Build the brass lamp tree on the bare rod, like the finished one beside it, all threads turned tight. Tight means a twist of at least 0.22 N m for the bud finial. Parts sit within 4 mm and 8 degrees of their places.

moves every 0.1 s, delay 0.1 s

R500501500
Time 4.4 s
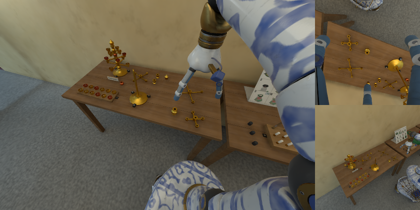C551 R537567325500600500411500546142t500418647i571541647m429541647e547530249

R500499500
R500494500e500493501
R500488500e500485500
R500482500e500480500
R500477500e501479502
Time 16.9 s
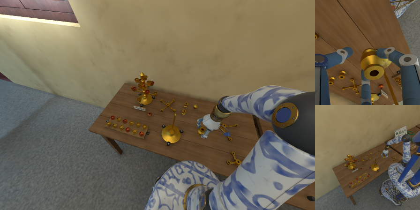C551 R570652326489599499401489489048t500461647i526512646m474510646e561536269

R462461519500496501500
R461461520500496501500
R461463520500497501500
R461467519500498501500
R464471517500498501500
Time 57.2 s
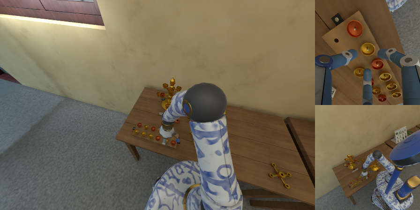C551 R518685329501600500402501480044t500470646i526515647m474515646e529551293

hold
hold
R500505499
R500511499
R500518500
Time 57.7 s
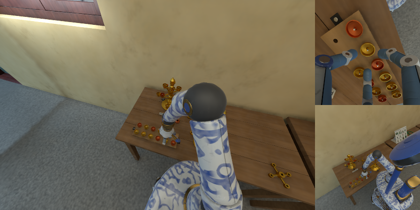C550 R518686329500600499402500480044t500470646i526515647m474515646e530552294

R500523500
R500522500
R500517500
R500512499
R500508499
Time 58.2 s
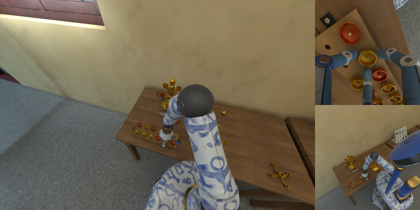C551 R518696329500600499402500480044t500470646i526515647m474515646e528558300

R500504500
hold
hold
Rt500505500i495497500m505498500
Rt500511500i490494500m509495500
Rt500503499i495497498m504498499
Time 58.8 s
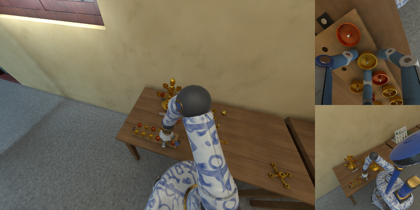C551 R518698328500600500402500480039t500473647i524514647m476514647e527560302

Rt500506497i491495496m508495496
Rt500509495i487493493m513492493
Rt500510496
R500498500
R500492500
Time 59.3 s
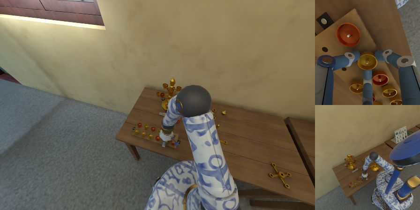C551 R518698328500600500402500480032t500476646i520512646m479512646e527560302

R502484500
R507475501i489493495
R518468503
R532463505e525473476
R543462506
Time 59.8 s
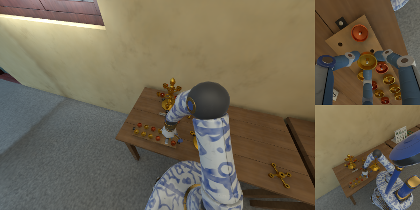C551 R524685329500600500402500480032t500476646i520511646m479512646e533552295

R549463508
R553467509
R553471508
R549477507m511492495
R541485507
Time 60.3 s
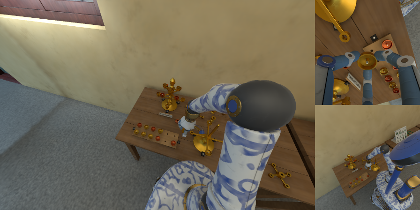C551 R551666333500600500402499480032t500476646i520511646m479512646e549541283

R531496506
R521506504
R512511502
R504511501
R500508500
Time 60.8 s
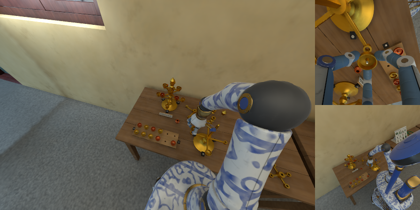C551 R564666335500600499402500480032t500476646i520511646m479512646e555541283

hold
hold
hold
R499506500501500500500
R499511500502500500500
R499513500
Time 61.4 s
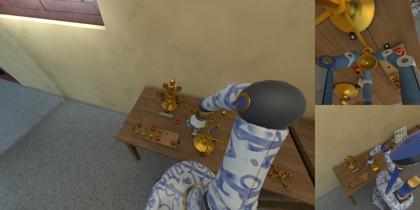C550 R563668335500600500402500480032t500476646i520511646m479512646e556542285

R500513500i489495496m511491495
R500512500
R500511500
R500509500
R500507500
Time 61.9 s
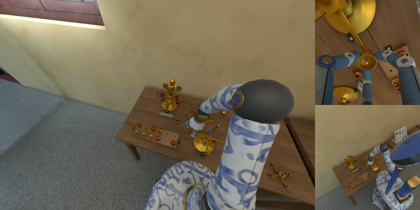C551 R563675335500600501402500480032t500476646i520512646m478511646e556545289

hold
Ri491493495m513492494
R500501500
hold
hold
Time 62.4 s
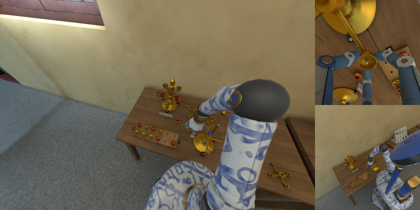C551 R563676335500600501402500480032t500476646i520511646m479512646e556546290

hold
Rt500505498i495497498m506496497
Rt500499500i499500500m500499500
Ri501500500m499500500
R500500500t500499500i501501500m499501500
R500496500t500498500i502501500m498501500
R500491500i502501500m498501500
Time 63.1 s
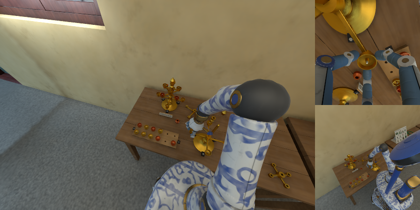C551 R563676335500600501402500480036t500474646i522512646m477513646e556546290

R497486500
R491484502500501500500t500499500i502502500m498501500
R479490505500503500500t500499500i502502500e484495493
R467497508500506500500t500498500i502501500m499501500
R455505510499510500500t500499501
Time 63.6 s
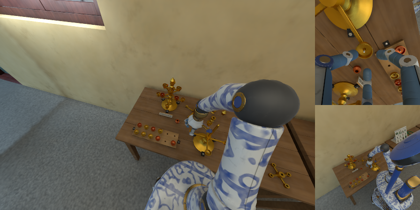C550 R558669336500600501402500482041t500471646i524514646m475514646e553543286

R449511511499515500500t500499501
R446516512500518500500
R446519512500519501500i501501501
R447521512500519501500
R449524512500518500500
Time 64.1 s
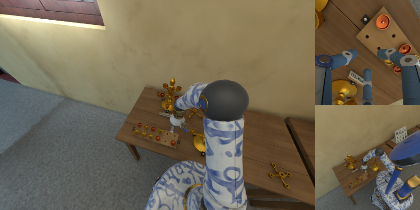C551 R532675343501600500400501510043t500470647i526515646m474514646e537549293

R455526510500514500500
R464528508500509501500e472522511
R478528505501505501500e481520510
R490527502e491516510
R497524501
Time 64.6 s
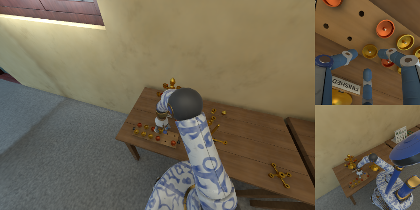C551 R510688348501600499405501532044t500470647i526515647m474514646e521561300

R500521500
R501515500
R501509500
R500505500
hold
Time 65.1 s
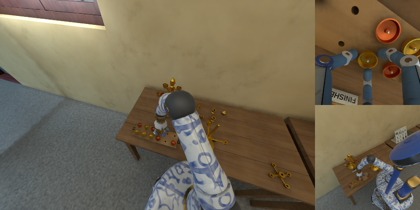C551 R510698348501600500405501532044t500470647i526515647m474514646e519568305

hold
hold
Rt500506500i494497500m504498501
Rt500511500i490494500m509495501
Rt500504499i495497498m504498499
Rt500507497i491494496m508495496
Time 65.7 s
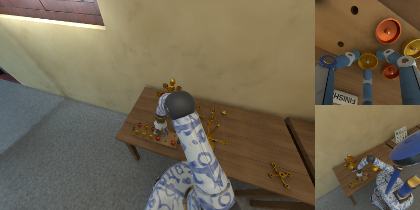C551 R510698348501600500405501532034t500475648i522513648m479512647e519568305

Rt500511495i486491493m512493494
Rm512494494
R500498499m511494495
R500493499
R501487499t500507497i491493496m507497498
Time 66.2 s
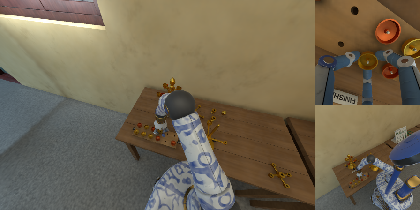C551 R510697348501600500405501532032t500476646i521513646m480511646e519568305

R503481497
R507474491i492493496
R513469482t500508497i491492496m508496497
R519464475500501500500t500509497i490492495m510495496
R525460471499502500500t500510496i488491494m511495495
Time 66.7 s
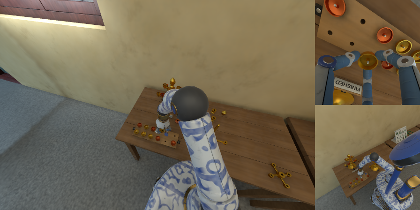C551 R514684343500600501405500532032t500476646i521513646m480511646e523557297

R530459469499502500500m511494495
R534458468499502499500
R537459469499503499500i487490494
R539461472499504500500
R541463474499504500500
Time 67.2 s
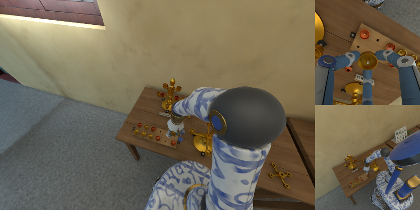C550 R531661326500600501407500537032t500476646i521512646m480511646e536538275

R544463476499503499500
R547465478499504499500
R549468481499504499500
R552471484499504499500
R556474487499505499500
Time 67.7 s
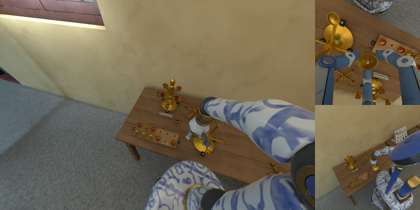C551 R555641313500600501410500543032t500476646i521512646m480511646e549530250

R558478491499505499500
R560484496499504499500
R562493501499504499500
R563502505500504499500
R560513509500503499500
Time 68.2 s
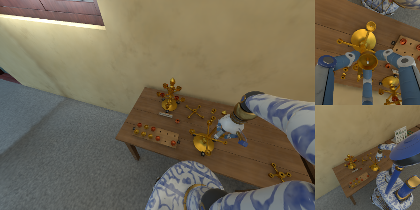C550 R587632310499600500414499551032t500476646i521512646m480511646e553530246

R556525512500503499500e507511554
R549537514500503499500
R538546513500502498500
R527549510t500511496i488489494m510495496
R517546507500501499500
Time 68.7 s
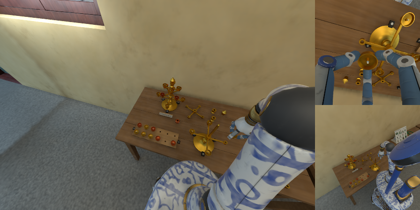C551 R612649315499600499416500555032t500476646i521512646m480511646e559537274

R509539504
R504531502
R502522500
R501514500501500499500
R500508500
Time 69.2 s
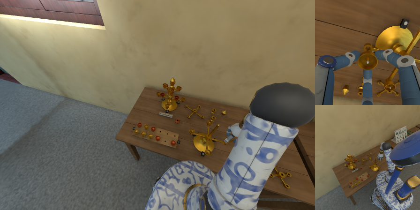C551 R615666317500600499417500555032t500476646i522512646m480511646e567546287

hold
hold
hold
R499507500499500500500
R499513500498500499500
R499514501498500499500
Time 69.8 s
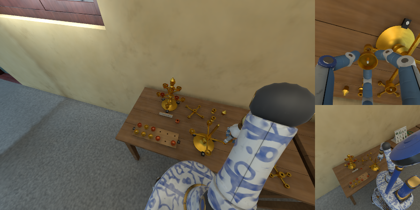C550 R615668317500600499417501555032t500476646i522512646m480511646e567547288

R499512501i487490493m509494496
R500511500
R501511500
R501509501
R500507501
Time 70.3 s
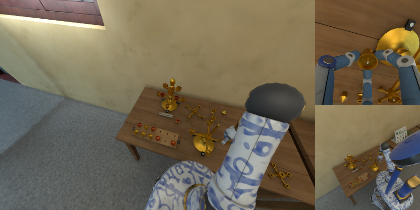C551 R615675317501600497417502555032t500476646i521512646m480511646e569550292

R500504501
hold
hold
hold
hold
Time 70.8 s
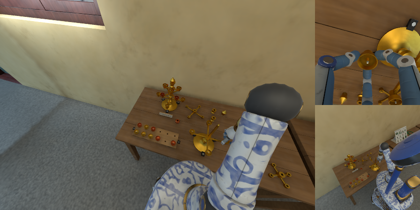C551 R615676317501600498417502555032t500476646i521512646m480511646e570551293

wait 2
Rt500509497i491492496m506496498
Rt500503499i497497499m502499499
R500501500t500499500i501500500m499500500
R500500500t500499500i501501500m499501500
R500496500t500498500i501501500m499501500
R500492500t500498500i502501500m498501500
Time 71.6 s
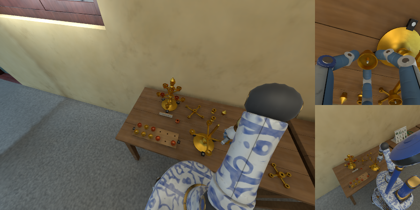C551 R615676317501600498417502555035t500474647i523513647m479511646e570551293

R501486503t500495500i505502500m495503500e491494496
R502484509t500494500i505503500m494504500
R504488522500500501500i504503500
R507495535501499502500m497502501
R509503547502497503500
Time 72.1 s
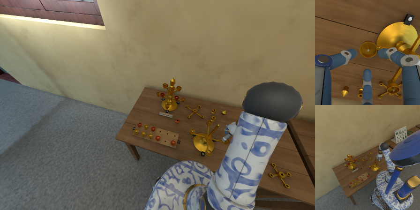C550 R616669322501600498417502555048t500467647i528516647m473515646e567550292

R511509554502497503500m499501500
R511513556503497504500e515533526
R510516556504496505500e517537524
R511519555504496504500
R510521552504496503500
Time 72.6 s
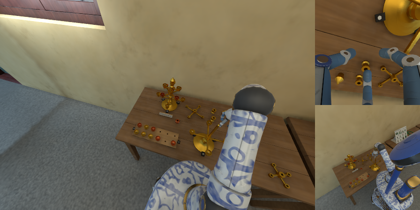C551 R622673350494600501414494550051t500467647i529517647m471516646e575566305

R507521543504498502500
R505521533503499502500
R503521522
R501520513
R500515506
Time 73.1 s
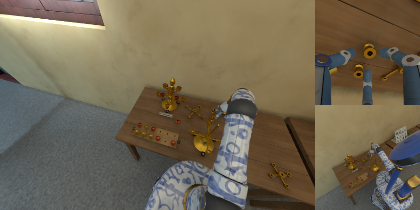C551 R625684371489599504412489546051t500467647i529517647m471516646e583588313

R500510502
hold
R500502500
hold
hold
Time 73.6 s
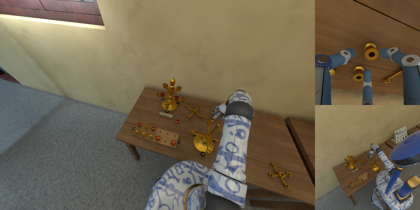C551 R625688373490599505412489546051t500467647i529517647m471516646e584592314

R499505500
R499511500
R498518501
R498522501
R498521501
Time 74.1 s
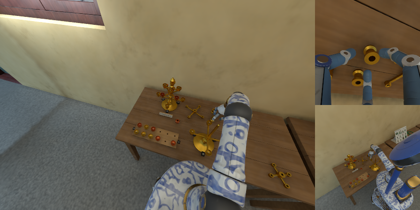C551 R625693373489599505412489546051t500467647i529517647m471516646e584594315

R498518501
R499512501
R499508500
R500504500
hold
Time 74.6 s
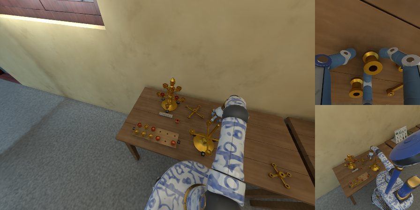C551 R624700374490599505412489546051t500467647i529517647m471516646e585599316

hold
Ri491495500m509495500
Ri492496501m507496502
Ri486492495m514492495
Ri486491494m515492494
Ri486492493m514492493
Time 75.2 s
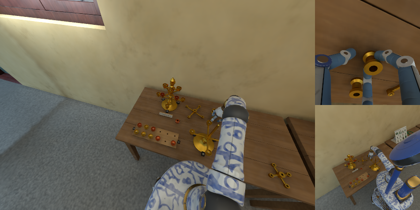C551 R624700374490599505412489546034t500467647i518510645m482510645e585599316

Ri486493492m514493492
Ri485496492m515496492
Ri485497493
Rm515499494
hold
hold
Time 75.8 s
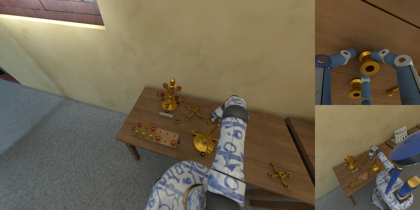C551 R624700374490599505412489546030t500467647i517505643m483505643e585599316

R500496500
R500490500
R499481499e495483498
R498471497e491476498
R496461493500499500500
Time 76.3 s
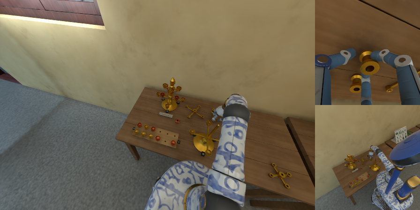C551 R624696373490599505412489546030t500467647i517505643m483505643e584596315

R493454488500498500500
R488450483500498500500
R485451479499497500500
R483452475499497501500
R481453473499496501500
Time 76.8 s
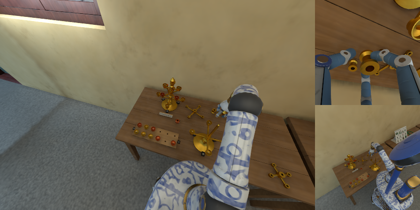C551 R619671366490599505411489543030t500467647i517505643m483505643e577573309

R481455471499496500500e478458473
R480457469499496500500e477460470
R478458467499496501500
R478459467499496501500
R477460466499496500500
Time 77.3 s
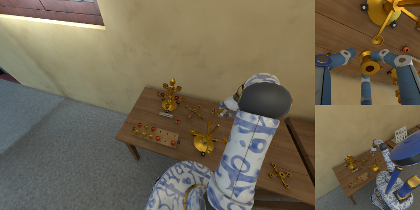C551 R608647351489599505408488537030t500467647i517505643m483505643e566550293

R476462465499497500500
R478467466499497501500
R480471468
R482478473
R485486478499499500500
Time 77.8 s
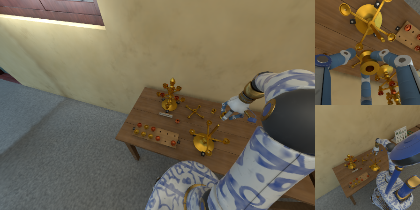C551 R596627333489599505406488532030t500467647i517505643m483505643e557535269

R489496484
R493504490
R497508495
R500508499
R501505500
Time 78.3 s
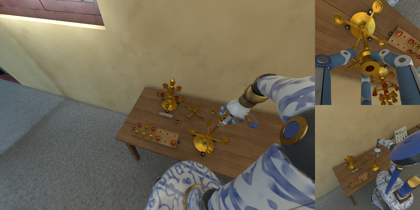C551 R590625325489599504406488532030t500467647i517505643m483505643e555532260

hold
hold
R499505500500500502500
R498509501501500503500
R498510501
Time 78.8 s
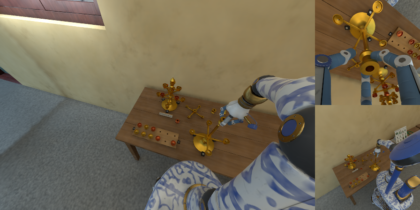C550 R590627325488599504406487532030t500467647i517505643m483505643e555533262

R499510500
R500511500
R500513500
R500517500
R500520499501500501500
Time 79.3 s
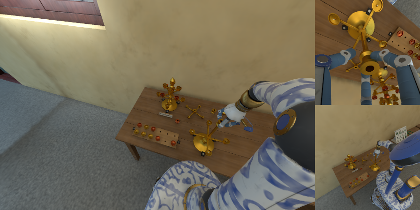C551 R590633326486599504406485532030t500467647i517505643m483505643e556533264

R501519500502500503500
R501517500502500505500
R501518499503500509500
R502521499504500513500e513509518
R503523499505500515500
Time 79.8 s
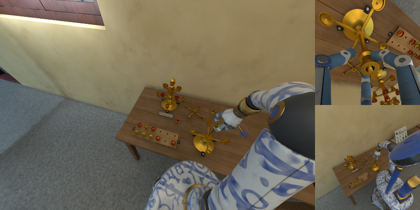C551 R590643325478597508408477531030t500467647i517505643m483505643e560536270

R502523500505500515500
R502521500505500514500
R502520499504500512500
R501519499503500508500
R500519500502500504500
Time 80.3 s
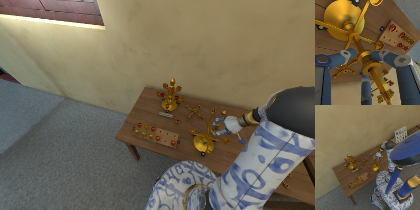C551 R590654325454587515417451528030t500467647i517505643m484505643e571544281

R500522500501500502500
R500525499
R501524499
R501521499
R500517500
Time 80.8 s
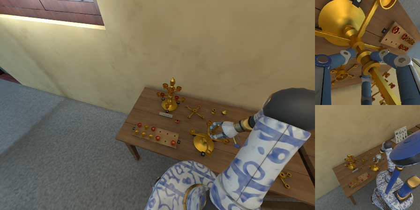C551 R590666325450585517420447527029t500467647i516505643m484506643e578550287

R500513500
R500508499
R501506500
R501503500
Re496499502
